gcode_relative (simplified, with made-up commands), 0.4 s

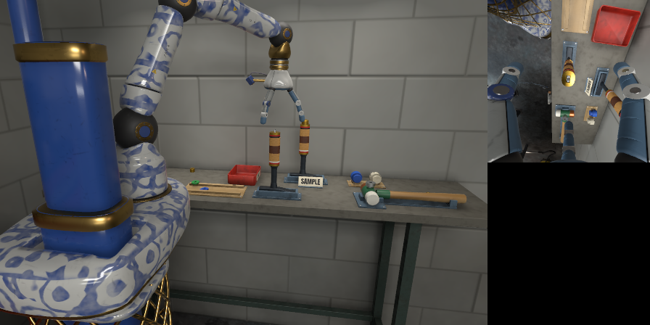R 367 -336 278, 0 3 -100, 90 -43 -1, 142, tips 0 -82 146, 71 41 147, -71 41 147. Base. Camera -684 -406 431, 95 16 -28, 17 -99 -1

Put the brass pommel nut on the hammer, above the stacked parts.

G91 G1 X14.6 Y43.0 Z-2.2 A0.0 B-0.2 C4.5 S120.2
M100 (thumb) 0.0 15.1 0.6
M100 (index) -12.3 -7.3 0.4
M100 (middle) 12.2 -7.0 0.4
